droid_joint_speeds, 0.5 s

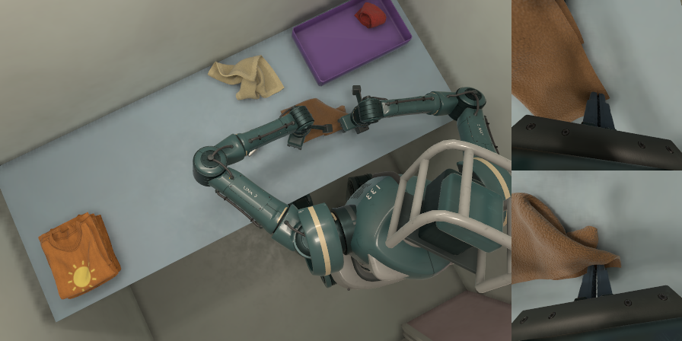R joints 59 26 -79 115 59 -97 76, 361 -46 819, 8 2 -100, 14 -99 -1, 5. L joints 87 43 -107 118 83 -70 -47, 359 133 820, -6 -8 -99, -84 54 1, 2. Torso joints 360. Base. Camera 129 351 2061, 13 -4 -99, -25 -97 0

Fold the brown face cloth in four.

[0.05, 0.05, 0.08, 0.07, 0.10, -0.07, 0.00, 0.68, 0.05, 0.04, 0.04, 0.06, 0.06, -0.06, 0.01, 0.69, 0.000, 0.000, 0.000, 0.000]
